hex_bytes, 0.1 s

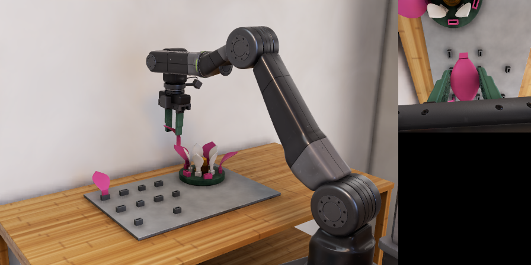R -76 412 1483, -2 100 -2, 64 0 -76, 43. Base. Camera 1430, 0 27 96, 100 -1 0

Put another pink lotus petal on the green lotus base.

8AE8A181D7F17FB5C5A1F800800800
